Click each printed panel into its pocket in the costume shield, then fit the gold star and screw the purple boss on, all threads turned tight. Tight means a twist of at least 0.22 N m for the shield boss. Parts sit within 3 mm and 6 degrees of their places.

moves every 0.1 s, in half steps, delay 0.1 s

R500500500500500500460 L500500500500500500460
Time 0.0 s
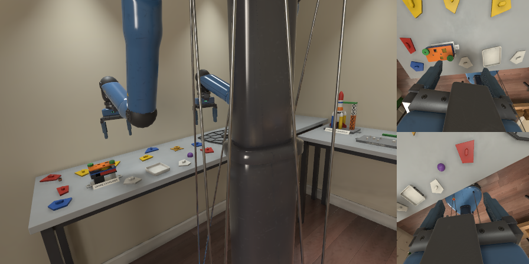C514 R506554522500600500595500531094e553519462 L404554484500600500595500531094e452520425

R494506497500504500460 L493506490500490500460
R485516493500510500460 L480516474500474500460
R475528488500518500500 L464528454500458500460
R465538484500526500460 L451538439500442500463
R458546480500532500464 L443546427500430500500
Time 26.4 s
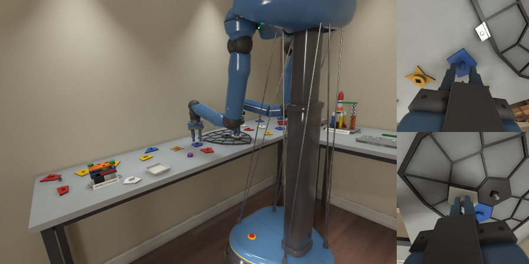C514 R558598601500600500414500552012e632554573 L489598580500600500599500483034e540553520

R500510500 L500502500
R500512500 L500504500
R500518500
R501524501 L500502500
R503526503 L501504501
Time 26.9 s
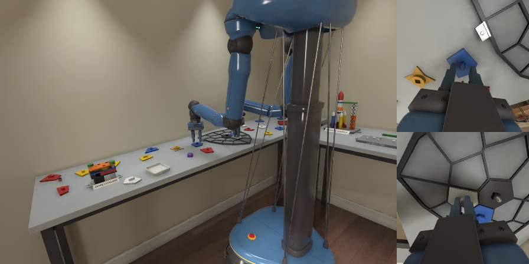C514 R558600601500600500414500552012e632554573 L490598580500600500599500483034e540553520

R503530503 L500504503
L497504503
R503528503 L497506503
R503516503 L499512504
R503504503 L499516504
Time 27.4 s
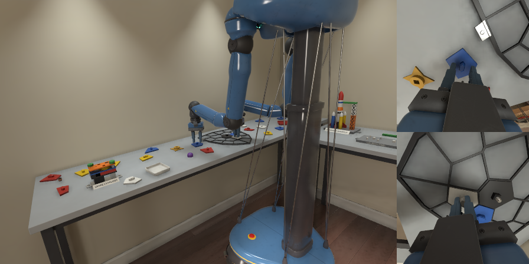C514 R558600601500600500414500552012e632554573 L490600580500600500599500483034e541553520

R503500503 L499512501
R503496503 L500506500
hold
hold
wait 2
L501500501
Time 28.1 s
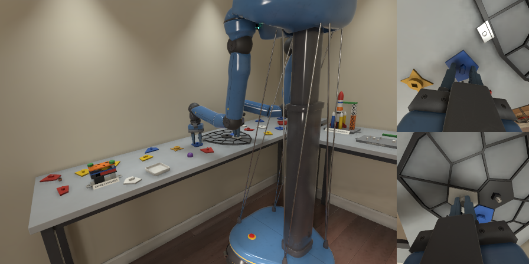C514 R558600601500600500414500552012e632554573 L490602580500600500599500483034e541553519

hold
hold
R501500501500500500500
hold
hold
L501500501
R500500500
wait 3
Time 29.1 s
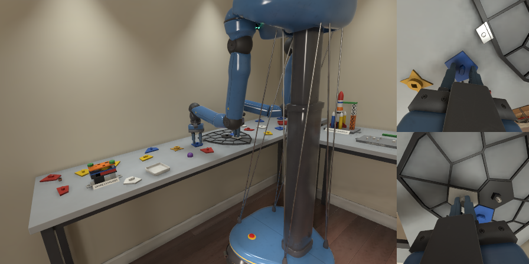C514 R558600601500600500414500552012e632554573 L490602580500600500599500483034e541553520

R500500500500500500522 L500498500500500500466
hold
L500500500
hold
hold
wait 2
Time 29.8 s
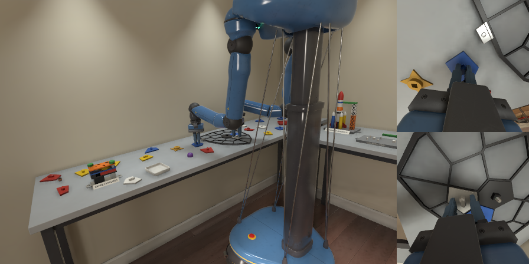C514 R558600601500600500414500552034e632554573 L490602580500600500599500483012e541553520

R501486501 L500488500
R503466503 L500468500
R513454513 L511456511500508500500
R528456529 L528456531500520500500
R548470549501498499500 L547462554500536500500
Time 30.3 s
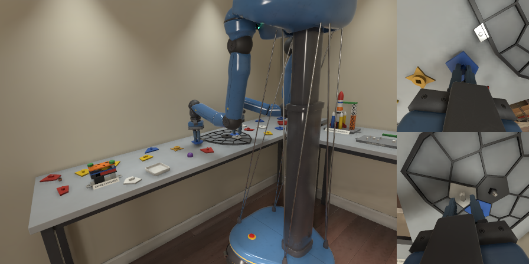C514 R560593603500600500414500552034e632554574 L491595582500600500598500479012e540553522

R564488569501494499500 L564474574499548499500
R577498581500494500500 L575488589499556499500
R584500589500494500500 L582496596500562500500
R588500593501494499500 L587498600501566499500
R588498593501494499500 L587500600501566499500
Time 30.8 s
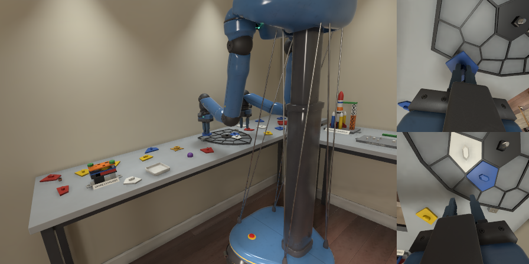C514 R579590624500600500412500547034e636554572 L511590605500600499575500434012e540550535

R588498593501494499500 L587500600501566499500
R589500594501494499500 L587500603501566499500
R589500594501494499500 L587500603501566499500
R588500596501494499500 L587500600501566499500
R581504586501494499500 L578504591503560500500
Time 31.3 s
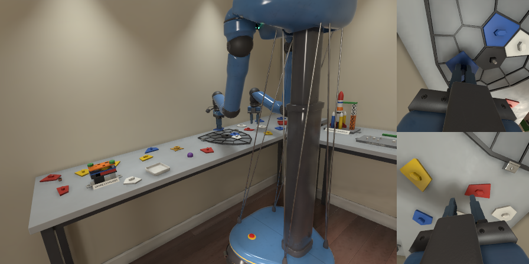C514 R604590649500600500409500542034e634554581 L535590633500600499520499402012e545540557

R566508570501496499500 L564510574503548500500
R546516550501496499500 L545520551501534499500
R528526531 L526528533501522499500
R513526516 L511528517501512499500
R504518504 L503518506
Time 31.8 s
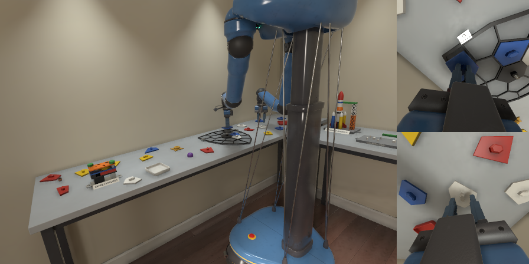C514 R618595664500600500408500539034e634553588 L549596649500600499484499401012e549531570

R500510500 L500510500
L499504499
R500500500
hold
hold
hold
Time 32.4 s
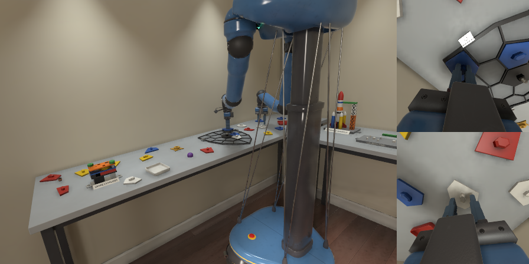C514 R618597665500600500408500539034e634553587 L548598649500600500484500401012e549531570

hold
L499498499
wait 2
L500502500
R501502499 L499506499
R500504497 L500508497
R500504497500502500500 L500512497
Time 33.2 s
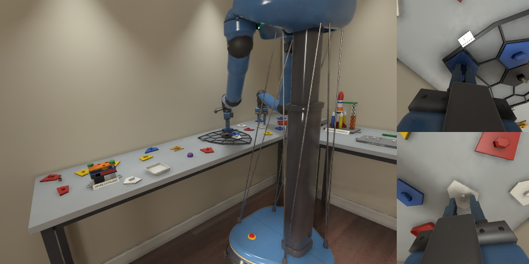C514 R618597664500600500408500539034e634553587 L548598649500600500484500401012e549531569

R500504500 L500514500
L500520500
R500502500 L500528497
R499504501 L500536497
R499506504 L500542497
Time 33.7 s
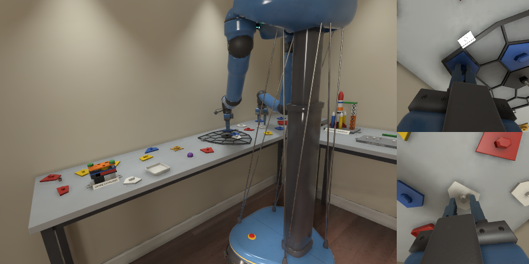C514 R618598664500600501408500540034e634553587 L548600649500600501484501401012e549530571

R497508506
R499510507 L499538496
R499514507 L499522496
R497516506 L499506496
R499514504 L500500497
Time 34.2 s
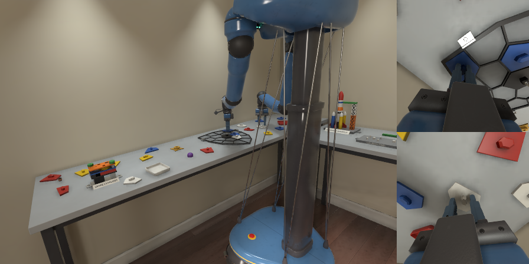C514 R618600664500600500408500540034e635553587 L548600649500600500484500401012e549531570

R500508500 L500498497
L499496499
hold
hold
hold
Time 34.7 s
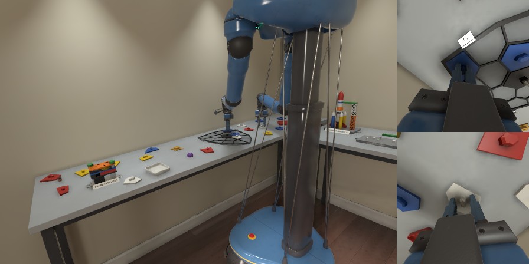C514 R618602664500600500408500540034e635553586 L548600649500600500484500401012e549531569

hold
hold
hold
R499498499
hold
hold
R500500497
L499498499500500500500
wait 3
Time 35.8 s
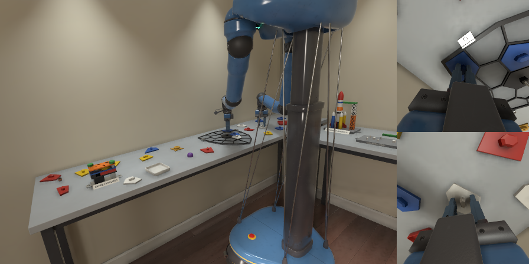C514 R618602664500600500408500540034e635553586 L548600649500600500484500401012e549531569

L500500500
hold
hold
hold
R500500500500500500466 L499500499500500500522
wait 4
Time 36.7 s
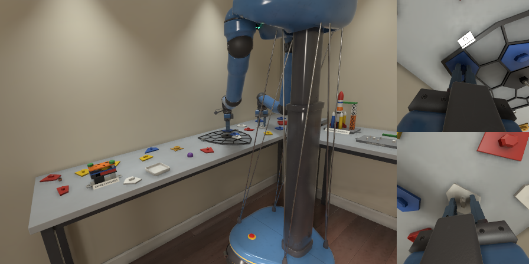C514 R618602664500600500408500540029e635553586 L548600649500600500484500401017e549531570

hold
hold
hold
R500498500
R500486500 L500486500
R500468500 L501466499
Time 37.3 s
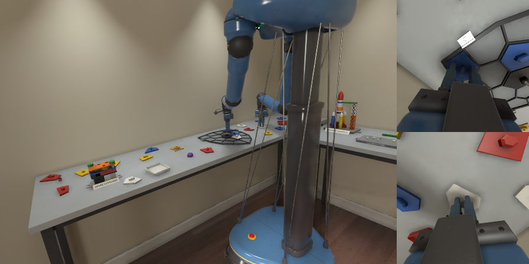C514 R618601664500600500408500540012e635553586 L548599649500600500484500401034e549531569

R490458496500504500500 L495456486500492500500
R473454487500512500500 L485456464500482500500
R454462478500520500500 L474468442500470500500
R438476471500526500500 L466486419499458501500
R427488465499532501500 L459498403497450500500
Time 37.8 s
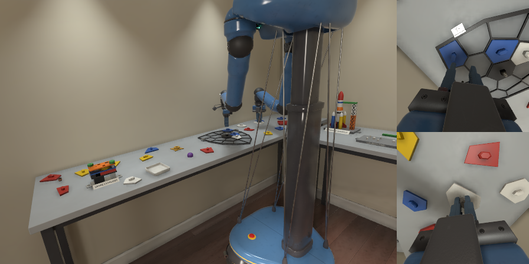C514 R609591660501600501415500553012e633553586 L543590637500600500506500400034e548540557

R421496462499536501500 L453502395499446499500
R418498462500538500500 L455502391500444500500
R417498461500538500500 L453502389499442501500
R417500461500538503500 L453502389499442501500
R416500462500538503500 L453502389500442500500
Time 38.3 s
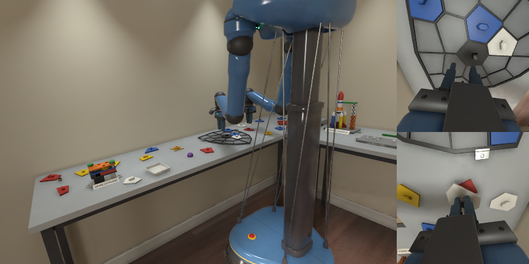C514 R586590649500600500439500579012e629553585 L531590607500600500556501417034e546551531

R416500462499538501500 L452500388499442499500
R417500461500538500500 L453500389497442500500
R417500461500540500500 L453502389497442500500
R416498462499540501500 L452502391499442501500
R417498461499538501500 L452500391499442501500
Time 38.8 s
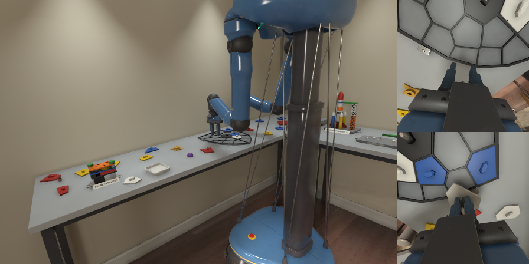C514 R562590638501600500472500596012e620551587 L518590577500600500591500459034e551554507

R418500462499538501500 L453500389499442501500
R425504467501534501500 L457506399500448500500
R439512472501528501500 L464512418500458500500
R458522480499520501500 L474518442499470501500
R473528487499512501500 L483528463499480501500
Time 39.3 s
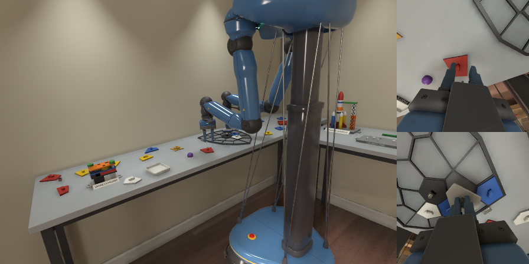C514 R543594629500600500501500600012e611549588 L507593551500600501600500502034e562553497

R489526494500506500500 L492528480497490500500
R496518499 L497520494499496501500
R499510501 L500512500
R500504500 L500504500
hold
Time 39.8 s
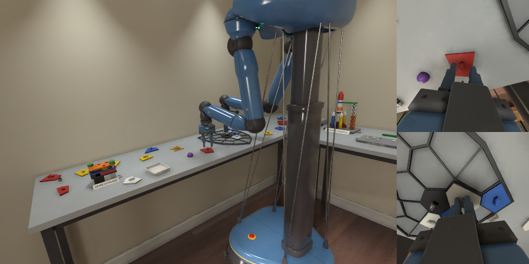C514 R542598629500600500503500600012e610548588 L507597550500600500600500506034e563552496

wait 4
R501498501
hold
hold
R500500500
R499502501500502500500 L499502499
R499504504 L496504496
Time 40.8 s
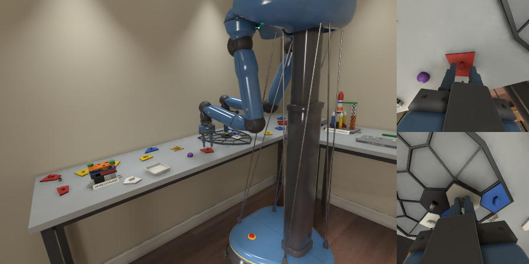C514 R542598629500600500503500600012e610548588 L506597550500600500600500506034e563552496

R500504503
R500506500 L500502500
R500510500 L500502500
R500512500 L500504500
R500518500
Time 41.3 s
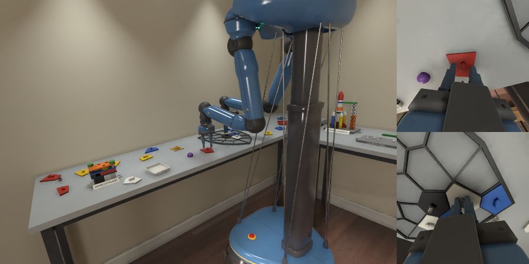C514 R542600629500600500503500600012e610548588 L506598549500600500600500506034e564552496

R501526501 L500502500
R501530501 L500504500
R503536500
R503538500 L497504506
R504534501 L497506506
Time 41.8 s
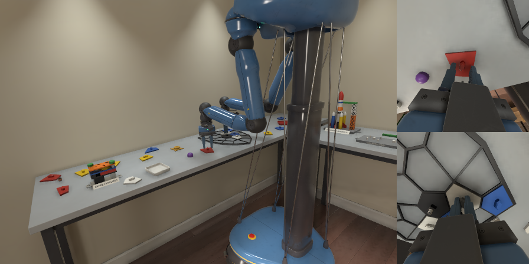C514 R542600629500600501504499600012e610548588 L506599549500600500600500506034e564552496

R504520501 L497510506
R504504501 L499514504
R501500501 L499512504
R501496501 L500506500
L501502499
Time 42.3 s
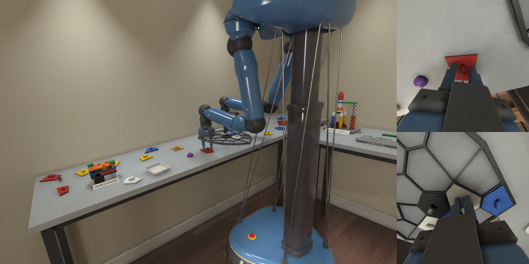C514 R542600629500600500504500600012e610549588 L506602550500600500600500506034e564553495

hold
hold
R500500500
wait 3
R501500501500500500522 L500500500500500500466
hold
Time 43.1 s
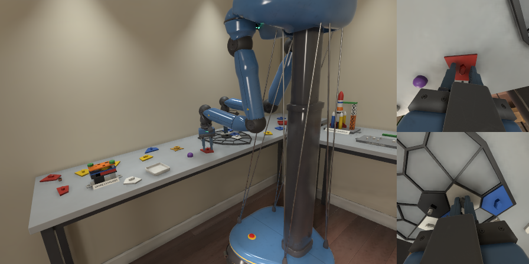C514 R542600629500600500504500600012e610548588 L506602549500600500600500506034e564552495

hold
hold
hold
hold
R499498499
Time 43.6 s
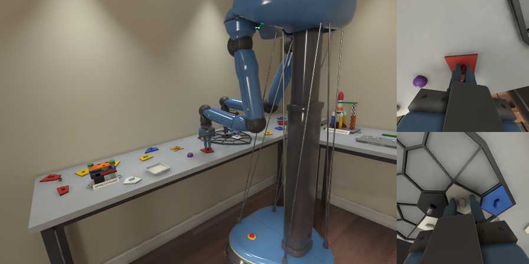C514 R542600629500600500504500600034e610548588 L506602549500600500600500506012e564552495

R501482499 L500484500
R503462500 L501466501
R510456513500502500500 L505456517500490500500
R518458527500506500500 L511454540500476500500
R529474541500508500500 L518464567499460499500
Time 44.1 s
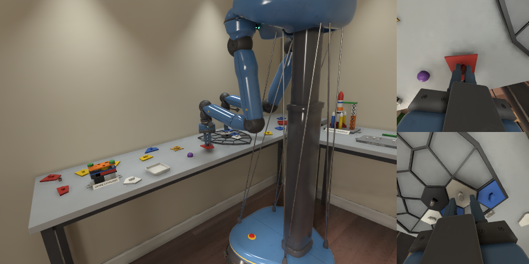C514 R544591632500600500506500600034e610548589 L507593554499600500599501514012e561553497

R538492553500508500500 L524480588500448497500
R543500564500510500500 L529492604501440499500
R547500568500512500500 L531498612500436500500
R549500570500512500500 L533498616501432499500
R552500570500512500500 L533498616503432500500
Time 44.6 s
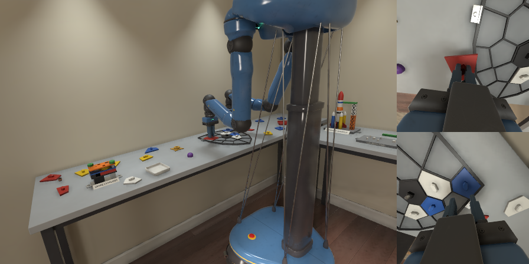C514 R556590649500600500516500599034e613548595 L515590582500600499575501566012e548554513

R552500570501512499500 L531500615503432500500
R549500570501512499500 L531500615501432499500
R549498570500512500500 L533500616501430499500
R549500570500512500500 L531500618501430499500
R549500570501512499500 L533500616501432499500
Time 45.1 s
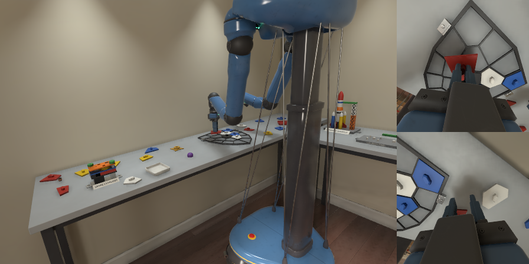C514 R570590669500600500527500596034e615545604 L524590614500600499519501598012e543549538

R550500568501512499500 L531500615501432501500
R543502558500512500500 L527506599501440501500
R533508548500510500500 L520514581503452500500
R524518533 L513524557503466500500
R513526519501502499500 L508528534501480499500
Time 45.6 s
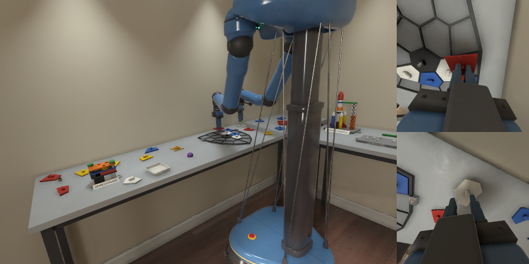C514 R580593684500600500536500593034e616541613 L531593638500600499470500595012e543538560

R507526507 L503526514501490499500
R501516501501502501500 L499518504
R500508500 L500510500
R500502500500500500500
hold
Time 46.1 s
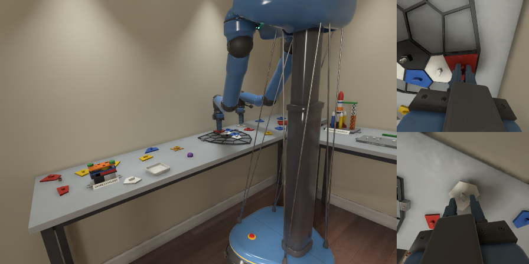C514 R581597685500600500537500593034e617541614 L531598640500600500466500594012e542537561

hold
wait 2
L499498499
R499500499
hold
hold
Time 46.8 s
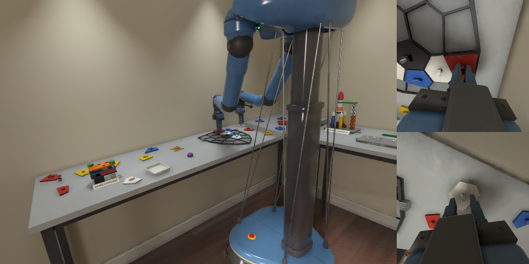C514 R581597685500600500537500593034e617541614 L531597640500600500466500594012e542537561

R500500500 L499504499
R500502500500502500500 L497510500
R500502500 L499512499
R500502500 L499514499
R500504500 L500520500
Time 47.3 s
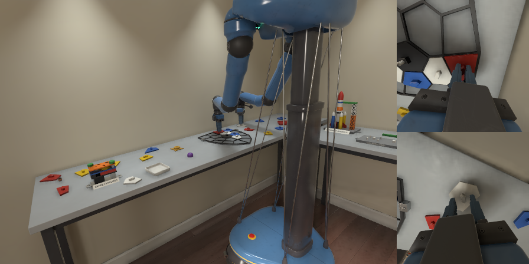C514 R581598685500600500538500593034e617541614 L531600640500600500466500594012e542537561

L500526500
R499504501 L499534499
R499508504 L499538499
L499540499
R497510506 L499536499
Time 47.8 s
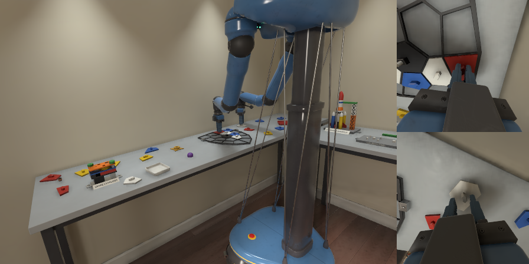C514 R581598685500600500537500593034e617541614 L531600640500600501466499594012e542536562

R497514506 L499522499
R497518506 L499506499
R496516504 L499500499
R499508501 L499496499
hold
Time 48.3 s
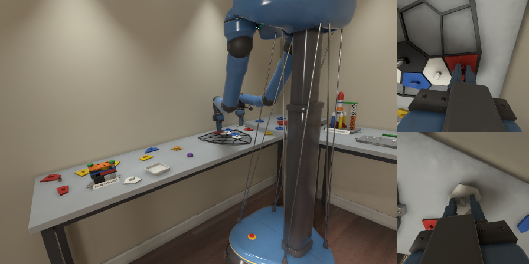C514 R581602686500600500537500593034e617541614 L531600640500600500466500594012e542538561

hold
hold
hold
L500500500
hold
hold
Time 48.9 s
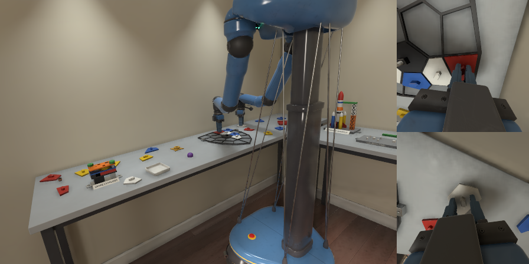C514 R581602685500600500537500593034e617541614 L531600640500600500466500594012e542537561

hold
hold
hold
hold
hold
R500500500500500500466 L500500500500500500522
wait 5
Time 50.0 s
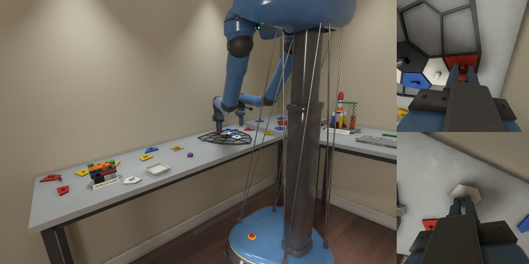C514 R581602685500600500537500593012e617541614 L531600640500600500466500594034e542537561

R500494500 L500494500
R499478499 L499476499
R497462497500498500500 L494458494500502500500
R490454487500492500500 L480456480500514500500
R480456474500484500500 L461462463500528500500
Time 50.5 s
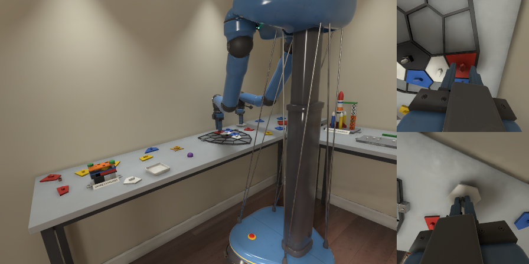C514 R581596685500600500536500593012e616541613 L530594639500600500468500595034e542538560

R469470463500474500500 L440478444500542500500
R462482453500468500500 L424494431500552500500
R457492447500464500500 L413502423499560501500
R454498444500462500500 L408500417499566501500
R453500443500462500500 L406500415499568501500
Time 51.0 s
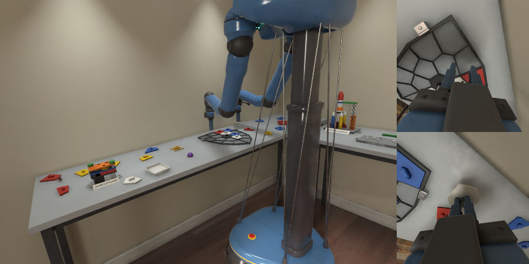C514 R571590673500600500508500600012e614544606 L510590622500600500514500599034e536545546

R455500443500462500500 L408500417500568500500
R455500443500462500500 L408500414500566500500
R453500443497462500500 L406500413499566501500
R453500443497460500500 L406500415499568501500
R454500444500460500500 L405500417499568501500
